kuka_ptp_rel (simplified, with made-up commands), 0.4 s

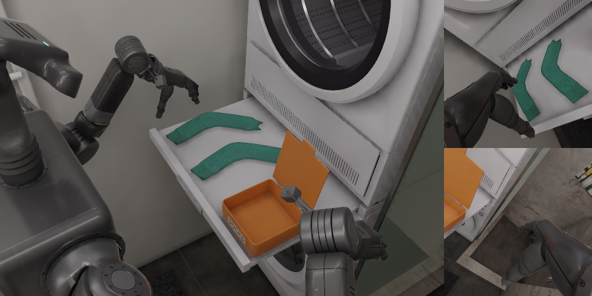R joints 56 69 -45 125 -121 82 -131, 430 -296 199, 0 0 -100, 100 0 0, 96, tips 15 -12 123, 21 106 124, 4 106 125, -13 107 122, -28 104 102. L joints 24 29 6 125 31 -110 12, 426 318 160, 0 0 -100, -100 0 0, 96, tips 15 12 123, 21 -106 124, 4 -106 125, -13 -107 122, -28 -104 102. Torso joints 360. Base. Camera -19 -526 932, 41 58 -70, 82 -57 1

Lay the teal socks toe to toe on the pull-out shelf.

L: PTP_REL {A1 -3.04, A2 -0.55, A3 0.50, A4 -1.94, A5 -2.03, A6 4.47, A7 -0.41}
